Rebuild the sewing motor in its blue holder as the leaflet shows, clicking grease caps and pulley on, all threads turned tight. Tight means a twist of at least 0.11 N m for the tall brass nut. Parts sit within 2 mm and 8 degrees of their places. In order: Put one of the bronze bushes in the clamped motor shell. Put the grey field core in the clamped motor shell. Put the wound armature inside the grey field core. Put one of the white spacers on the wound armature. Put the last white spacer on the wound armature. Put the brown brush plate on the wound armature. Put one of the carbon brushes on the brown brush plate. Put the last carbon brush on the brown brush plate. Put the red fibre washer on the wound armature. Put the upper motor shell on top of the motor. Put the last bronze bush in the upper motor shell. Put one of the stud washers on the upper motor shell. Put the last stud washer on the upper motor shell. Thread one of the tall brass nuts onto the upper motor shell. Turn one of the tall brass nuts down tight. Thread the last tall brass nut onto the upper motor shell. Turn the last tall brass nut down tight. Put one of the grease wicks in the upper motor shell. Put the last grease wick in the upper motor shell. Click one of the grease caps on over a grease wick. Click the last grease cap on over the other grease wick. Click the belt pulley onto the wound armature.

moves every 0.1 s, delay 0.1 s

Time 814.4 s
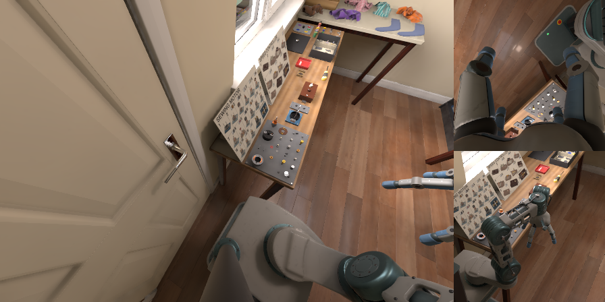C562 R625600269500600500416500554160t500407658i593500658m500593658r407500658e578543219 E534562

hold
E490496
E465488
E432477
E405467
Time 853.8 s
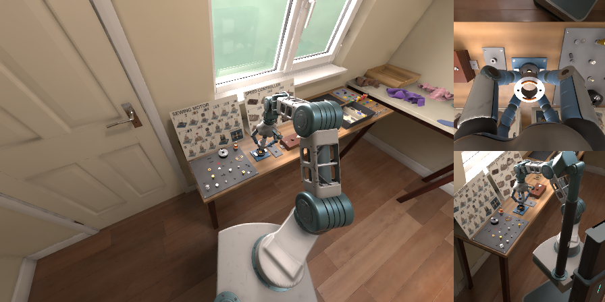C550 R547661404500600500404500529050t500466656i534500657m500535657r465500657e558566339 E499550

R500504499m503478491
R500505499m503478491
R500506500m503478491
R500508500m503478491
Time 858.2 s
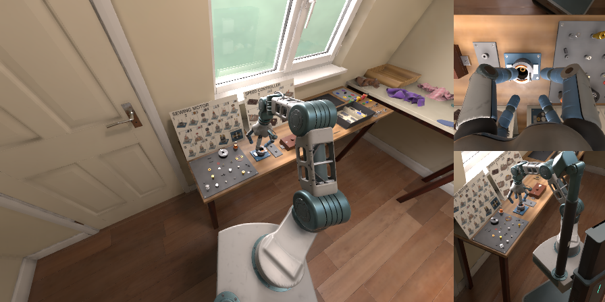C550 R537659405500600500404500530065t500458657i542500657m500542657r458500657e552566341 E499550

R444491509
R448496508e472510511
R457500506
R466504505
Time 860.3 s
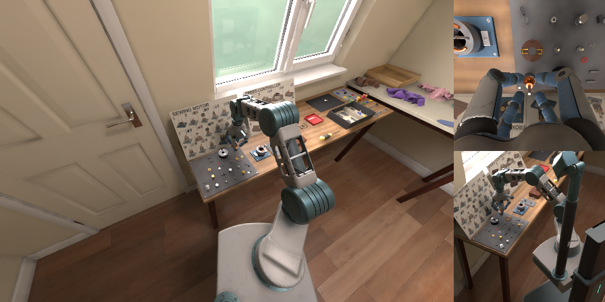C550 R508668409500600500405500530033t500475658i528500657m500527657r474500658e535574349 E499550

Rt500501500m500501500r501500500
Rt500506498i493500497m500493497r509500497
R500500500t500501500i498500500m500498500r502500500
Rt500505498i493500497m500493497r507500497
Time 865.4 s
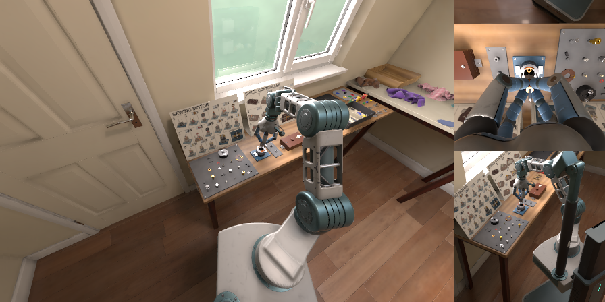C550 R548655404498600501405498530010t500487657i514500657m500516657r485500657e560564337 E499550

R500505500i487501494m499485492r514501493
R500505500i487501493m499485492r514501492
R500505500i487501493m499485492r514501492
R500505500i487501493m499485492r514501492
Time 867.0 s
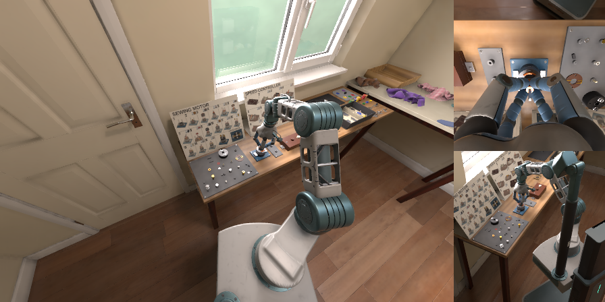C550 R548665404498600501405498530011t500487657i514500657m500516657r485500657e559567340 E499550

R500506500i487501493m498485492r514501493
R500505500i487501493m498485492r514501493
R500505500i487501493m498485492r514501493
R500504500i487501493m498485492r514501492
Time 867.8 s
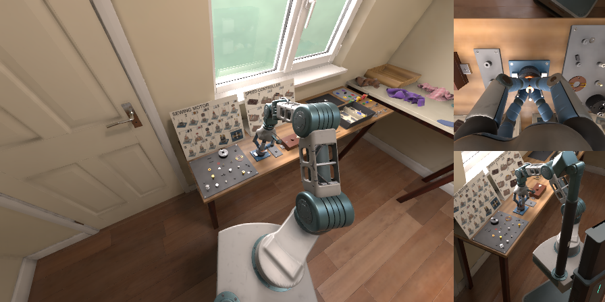C550 R548669404498600501405498530010t500487657i514500657m500516657r485500657e559569341 E499550

Ri487501493m498485492r514501493
Ri487501493m498485492r514501492
Rt500506497i491501496m499489495r510501495
Rt500502499i497500499m500497499r503500499
Rt500499500i501500500m500501500r499500500
Rt500496500i504500500m500503500r497500500
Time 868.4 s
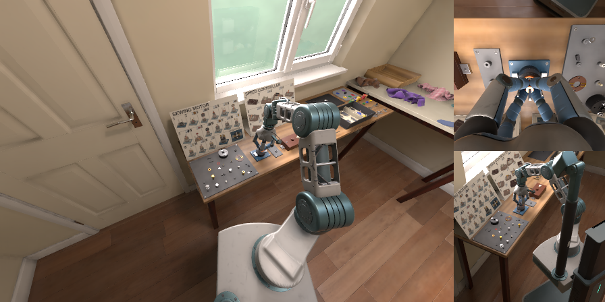C550 R548669404498600501405498530011t500486657i515500657m500517657r484500657e559569341 E499550

Rt500493500i506500500m500506500r495500500
Rt500485500i514500500m500514500r487500500
Rt500484501i516500501m500515500r485500500
Rt500488500i511500500m500508500r487500500
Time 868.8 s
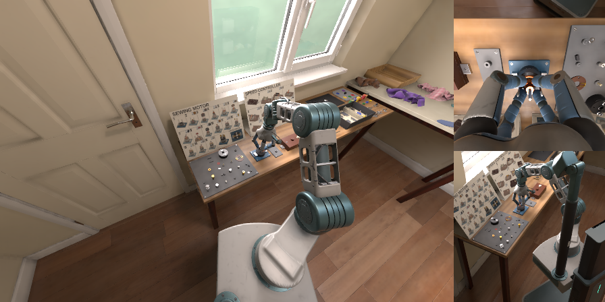C550 R548669404498600501405498530031t500476657i524500657m500526657r476500657e559569341 E499550

R500500500t500498500i502500500m500500501r498500500
Rt500503500i498500500m500497500
Rm500497500r504500500
hold
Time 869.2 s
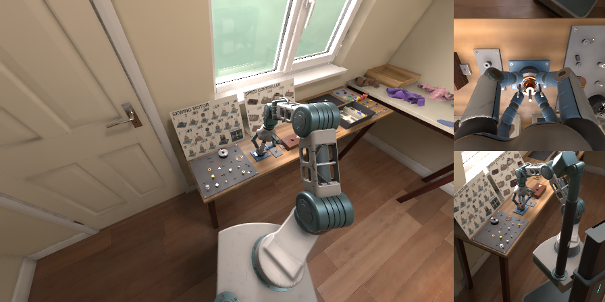C550 R548669404498600501405498530037t500472657i528500657m500528657r472500657e559569341 E499550

hold
R500487500
R498475499
R489467491
R478468483
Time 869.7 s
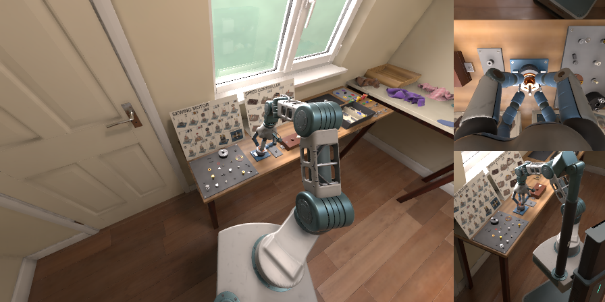C550 R547664404498600501405498530036t500472657i528500657m500528657r472500657e559566339 E499550

R467479475499500499500
R462493471
R464502474499500499500
R471505478e490497490
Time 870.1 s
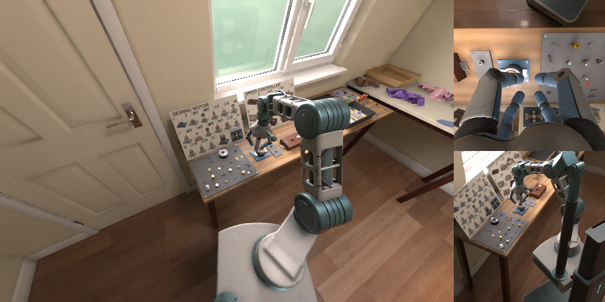C550 R535655394499600501405499530036t500472657i528500657m500528657r472500657e555559331 E499550

R481508486e493500496
R490509492e496502500
R495506497500499500500e498502500
hold
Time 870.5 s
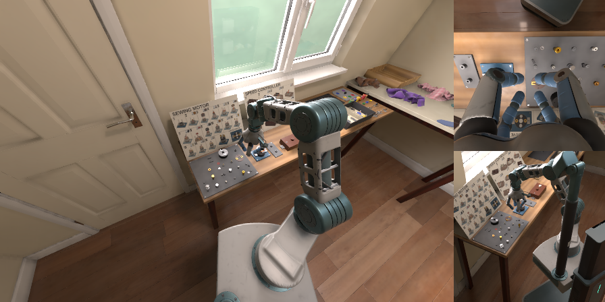C550 R526658387500600500405500530036t500472657i528500657m500528657r472500657e551559328 E499550

R501500500500500500500
hold
R500500500
hold
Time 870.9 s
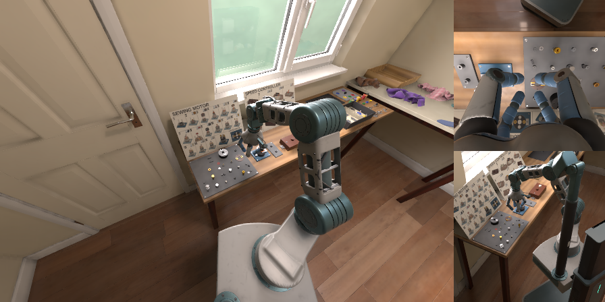C550 R526658387500600500405500530036t500472657i528500657m500528657r472500657e551559328 E499550

Rt500497502i505500502m500503502r495500502
Rt500481506i524500506m500519506r471500507
Rt500462506i554500503m500541506r437500501
Rt500448500i579500487m500551500r417500483
Rt500454494i564500482m500548494r440500482
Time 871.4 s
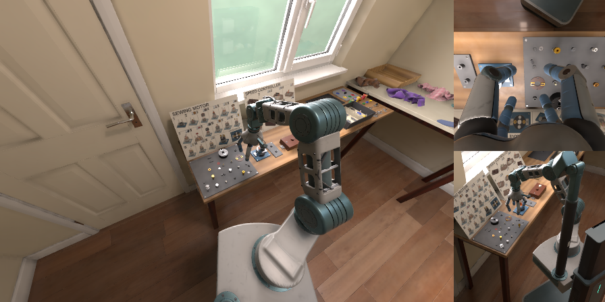C550 R526659387500600500405500530110t500434664i578500662m500563664r416500661e551559328 E499550

Rr463500479
Ri516500490m500515496r483500487
Rt500497499i513500490r492500493
Rr495500495
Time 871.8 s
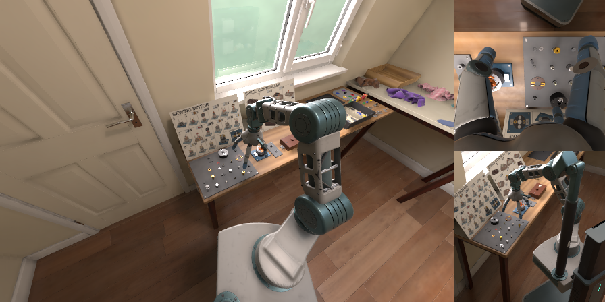C550 R526658387500600500405500530160t500407657i616500645m500593658r379500641e551559328 E499550

R500499500t500512500m500488500
R500497500m500488500r498500498
R499495499t500511499m500489499
R497495498500501500500t500511499i501500499m500490499
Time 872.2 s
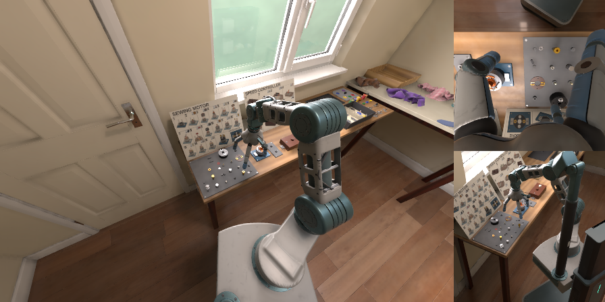C550 R526658387500600500405500530146t500418658i623500639m500583658r376500638e551559328 E499550

R495496497t500512500m500489500
R494498496500501500500t500513500m500488500
R492500494500501500500t500513500m500488500
R491501493500502500500t500513500m500489500
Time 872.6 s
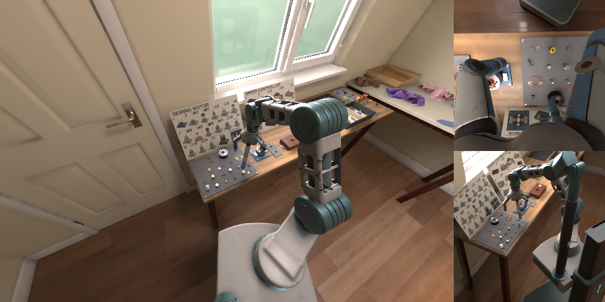C550 R524656385500600501405500531118t500433657i624500638m500570658r376500638e550558327 E499550

R490502493500502500500t500513500m500488500
R490502493500502500500t500512500m500488500
R490504492499502500500t500512498m500488500
R489506492499503500500t500512488m500488500
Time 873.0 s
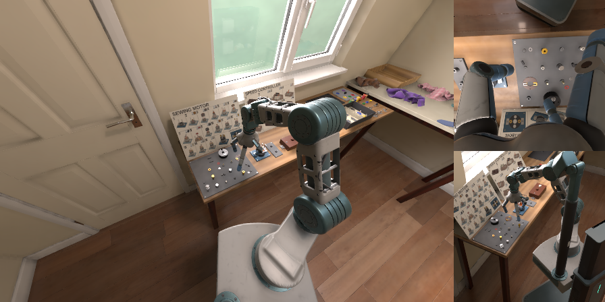C550 R520657382500600501406500534087t500449657i624500638m500556658r376500638e549557326 E499550

R490508493t500511481m500488491
R491509493500502500500t500512475m500488482
R492509494t500511482m500487472
R493510495500501500500t500511490m500488478
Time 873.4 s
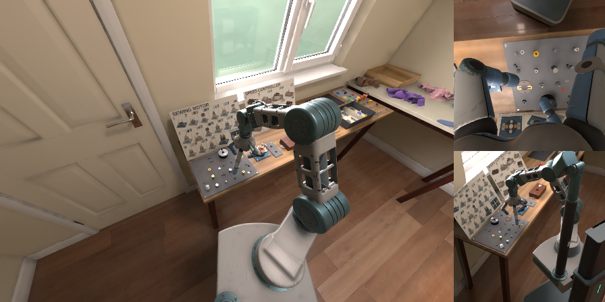C550 R516661379500600500407500537055t500466633i624500638m500540646r376500638e546558326 E499550

R494511496500501500500t500509497m500489486
R496511496t500513499m500490495
R497510497500501500500t500505500m500490498
R497510498t500505500m500489500
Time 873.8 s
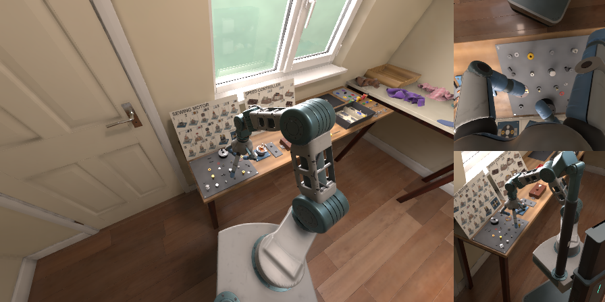C550 R513665377500600500408500539027t500480628i624500638m500526628r376500638e544559327 E499550

R498509499t500502499m500498498r501500501
R498509499t500506496i497500502m500494495r503500503
R499508499t500501499i499500500m500497498r500500501
R499508499t500503497i497500503m500492495r504500504
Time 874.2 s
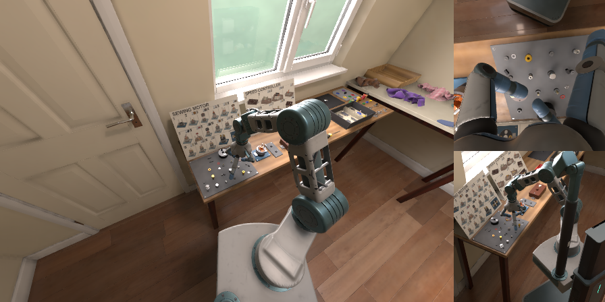C550 R512669377500600500408500539015t500485625i622500639m500519625r377500639e543560328 E499550

R500507500t500499502i502500498m500499503r499500499
R500507500500501500500t500502500i500500501m500499500r501500500
R500506500t500498502i502500498m500503503r498500498
R499505500m500501502r498500498
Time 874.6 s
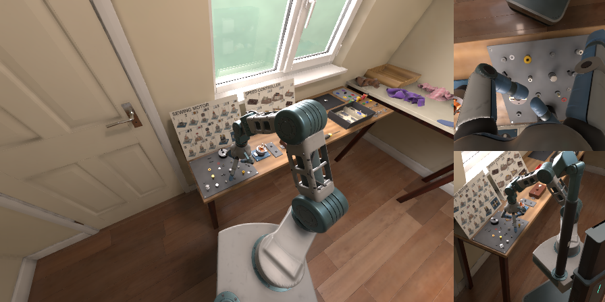C550 R512672377500600500408500540011t500485626i623500639m500516625r378500640e542561330 E499550

R500503500
R500503499
R500503499t500500501
R500503500
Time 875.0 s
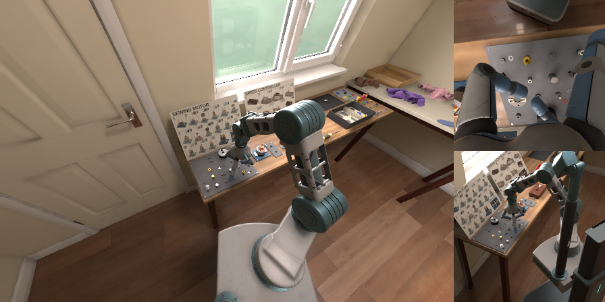C550 R512674377500600500408500540014t500483627i624500638m500517627r376500638e541562330 E499550

hold
R500501500
hold
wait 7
R500508500
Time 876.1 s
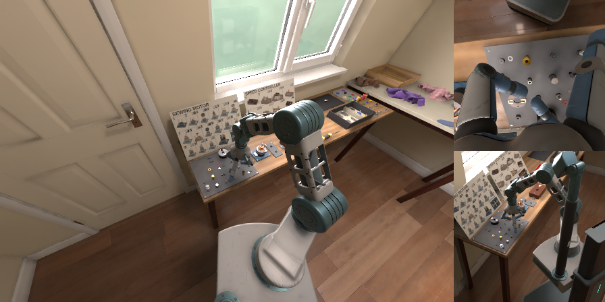C550 R512675377500600500408500540014t500483628i624500638m500517627r376500638e541562331 E499550

R500516500
R500520500
R501520500
R501516500
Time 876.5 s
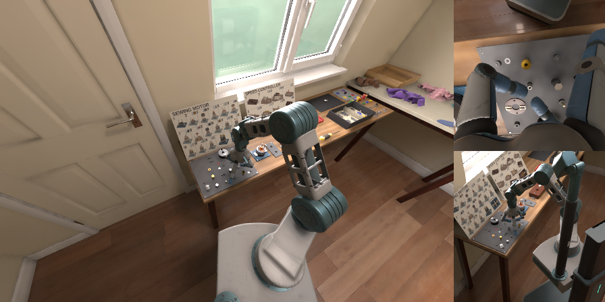C550 R512682377500600500408501540014t500483628i624500638m500517627r376500638e539566334 E499550

R500511500
hold
R500501500
hold
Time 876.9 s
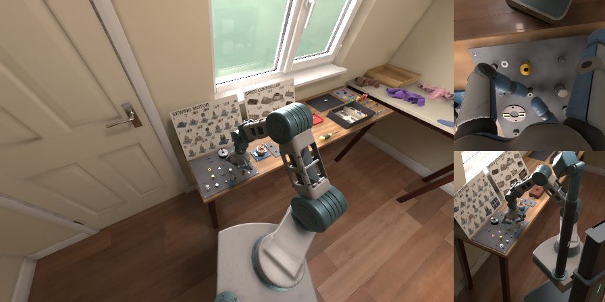C550 R512685377500600500408500540014t500483628i624500638m500517627r376500638e538567335 E499550

R500500500
Rt500505500m500495501
hold
Rt500505500m500495500
Rt500505500m500495500
Rt500505500m500495500
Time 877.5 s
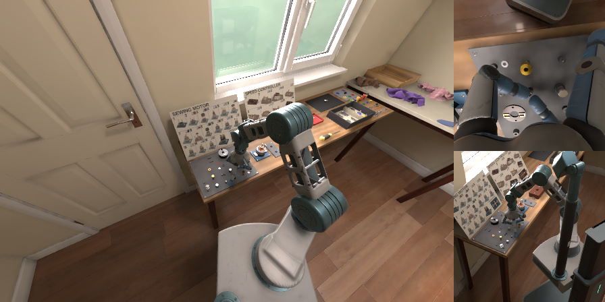C550 R512685377500600500408500540003t500489628i624500638m500511628r376500638e538567335 E499550

Rt500501500m500499500
Rt500501498i499500501m500498497r501500501
Rt500501497i496500504m500496495r506500505
R500499500i493500506r507500506
